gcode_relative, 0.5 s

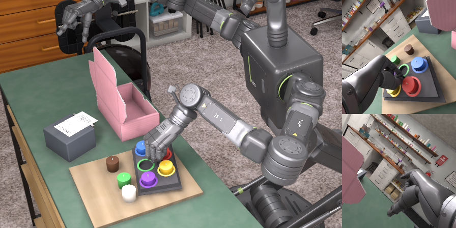R 698 -270 240, 46 29 -84, 70 46 54, 72, tips 15 -12 123, 16 106 124, 6 44 74, -10 40 66, -21 39 60. L 532 230 61, 8 1 -100, -97 -22 -8, 0, tips 14 -39 124, 18 -53 126, 6 -43 70, -10 -40 62, -21 -40 56. Base. Camera 776 1285 988, -22 -79 -58, -96 27 0

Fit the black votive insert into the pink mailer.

T1 G91 G1 X-0.1 Y0.2 Z0.1 A0.0 B0.0 C0.0 S71.9
T2 G91 G1 X-37.5 Y-74.2 Z47.9 A-0.1 B-0.2 C3.4 S0.0
T2 M100 (thumb) 0.6 1.3 1.1
T2 M100 (index) 0.4 1.2 -0.7
T2 M100 (middle) 0.0 -0.1 -4.6
T2 M100 (ring) 0.1 -0.5 -3.1
T2 M100 (little) -0.7 -1.2 -3.9
